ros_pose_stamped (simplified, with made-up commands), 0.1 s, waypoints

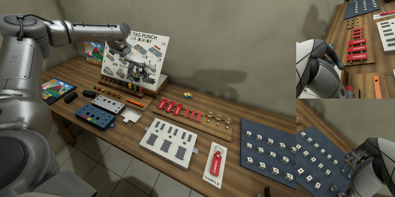R 479 -428 1049, 0 0 -100, 99 14 0, 104, tips 9 -10 133, 25 112 135, 7 113 135, -11 113 131. L 633 367 974, -21 -9 -97, -39 92 0, 30, tips 14 -19 122, 16 -83 124, 7 -47 80, -11 -43 71. Base. Head 28 42. Camera 128 39 1384, 66 35 -67, 47 -88 0
right_pose: {position: {x: 0.4788, y: -0.4276, z: 1.0491}, orientation: {x: 0.655, y: 0.755, z: 0.000, w: 0.001}}
right_gripper: {position: 0.1037}
right_thumb: {thumb_x: 0.0088, thumb_y: -0.0100, thumb_z: 0.1331}
right_index: {index_x: 0.0249, index_y: 0.1123, index_z: 0.1349}
right_middle: {middle_x: 0.0065, middle_y: 0.1127, middle_z: 0.1353}
right_ring: {ring_x: -0.0114, ring_y: 0.1131, ring_z: 0.1313}
left_pose: {position: {x: 0.6328, y: 0.3668, z: 0.9739}, orientation: {x: 0.199, y: -0.973, z: 0.023, w: 0.114}}
left_gripper: {position: 0.0301}
left_thumb: {thumb_x: 0.0144, thumb_y: -0.0186, thumb_z: 0.1224}
left_index: {index_x: 0.0163, index_y: -0.0827, index_z: 0.1235}
left_middle: {middle_x: 0.0069, middle_y: -0.0471, middle_z: 0.0798}
left_ring: {ring_x: -0.0106, ring_y: -0.0435, ring_z: 0.0712}
base: {forward: 0.0000, left: 0.0000, turn_left: 0.000}
head: {pan: 0.484, tilt: 0.729}

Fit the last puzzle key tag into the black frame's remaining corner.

right_pose: {position: {x: 0.4793, y: -0.4277, z: 1.0489}, orientation: {x: 0.655, y: 0.756, z: 0.001, w: 0.002}}
right_thumb: {thumb_x: 0.0088, thumb_y: -0.0099, thumb_z: 0.1331}
right_index: {index_x: 0.0249, index_y: 0.1122, index_z: 0.1349}
right_ring: {ring_x: -0.0114, ring_y: 0.1130, ring_z: 0.1314}
left_pose: {position: {x: 0.6380, y: 0.3112, z: 0.9620}, orientation: {x: 0.306, y: -0.947, z: 0.027, w: 0.099}}
left_gripper: {position: 0.0299}
left_thumb: {thumb_x: 0.0141, thumb_y: -0.0185, thumb_z: 0.1224}
left_index: {index_x: 0.0163, index_y: -0.0828, index_z: 0.1236}
left_middle: {middle_x: 0.0069, middle_y: -0.0472, middle_z: 0.0788}
left_ring: {ring_x: -0.0106, ring_y: -0.0434, ring_z: 0.0710}
base: {forward: 0.0002, left: -0.0007, turn_left: 0.001}
head: {pan: 0.481, tilt: 0.730}
